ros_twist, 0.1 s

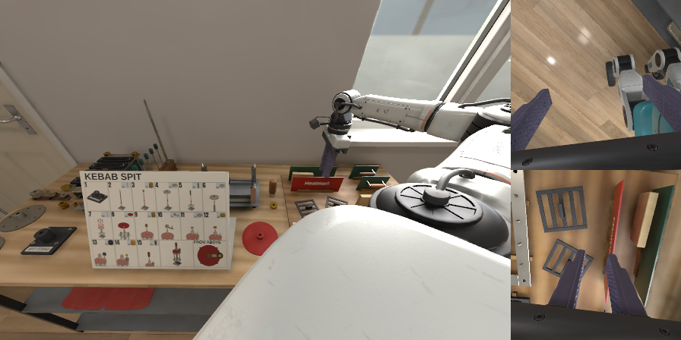R 232 -647 152, 0 0 -100, 56 -83 0, 30. L 248 279 365, 0 0 -100, 0 -100 0, 128. Base. Head -52 38. Camera 123 -68 560, 49 -62 -61, -79 -61 0

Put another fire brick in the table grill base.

right_twist: {linear: {x: -0.213, y: -0.080, z: -0.024}, angular: {x: 0.00, y: 0.00, z: 0.02}}
right_gripper: {position: 0.030}
left_twist: {linear: {x: 0.000, y: 0.000, z: 0.000}, angular: {x: 0.00, y: 0.00, z: 0.00}}
left_gripper: {position: 0.128}
cmd_vel: {linear: {x: 0.000, y: 0.000}, angular: {z: 0.00}}
head: {pan: 0.00, tilt: 0.00}
